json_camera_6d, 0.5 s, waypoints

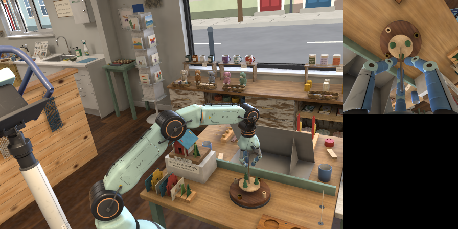R 356 222 1304, 13 90 42, -91 -6 41, 20, tips 0 -17 147, 16 9 146, -16 9 146. Base. Camera 987, -14 -90 -42
{"arm": {"position": [0.356, 0.222, 1.304], "rotation": [-0.396, 0.440, -0.806, -0.908, -0.059, 0.414], "gripper": 0.020, "thumb": [0.000, -0.017, 0.147], "index": [0.016, 0.009, 0.146], "middle": [-0.016, 0.009, 0.146]}, "base": [0.000, 0.000, 0.000]}

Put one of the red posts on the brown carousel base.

{"arm": {"position": [0.344, 0.157, 1.274], "rotation": [-0.389, 0.437, -0.811, -0.912, -0.059, 0.406], "gripper": 0.026, "thumb": [0.000, -0.022, 0.147], "index": [0.020, 0.011, 0.146], "middle": [-0.020, 0.012, 0.147]}, "base": [0.000, 0.000, 0.000]}
